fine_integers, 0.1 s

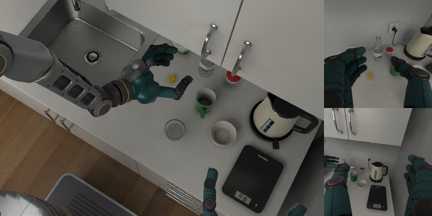R 496 -548 1338, 100 6 -7, 7 -99 11, 202, tips 0 -119 232, 37 116 235, 0 116 235, -37 116 235. L 810 -139 1127, 83 -36 -43, -39 -92 1, 84, tips 0 58 232, 37 -54 234, 0 -54 235, -37 -55 235. Camera 282 -402 2330, 29 18 -94, 52 -86 0
49583,-54802,133838,22652,1973,21157,20170,0,-11902,23208,3685,11633,23473,0,11633,23473,-3685,11633,23473,80979,-13894,112686,24346,-4856,15395,8386,0,5785,23152,3685,-5431,23430,0,-5431,23476,-3685,-5514,23452

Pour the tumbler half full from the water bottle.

done
